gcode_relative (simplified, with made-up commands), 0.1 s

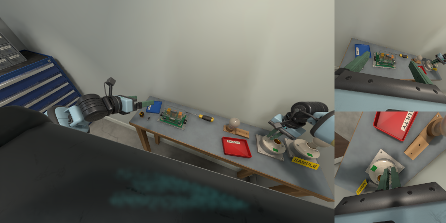R 521 -425 104, -1 0 -100, 71 71 -1, 8. L 419 246 280, 80 -39 -44, -30 -91 27, 110. Base. Camera 83 23 641, 63 19 -75, 29 -96 0

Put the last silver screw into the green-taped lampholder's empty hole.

T1 G91 G1 X0.0 Y0.1 Z-3.8 A0.0 B0.0 C0.0 S0.0
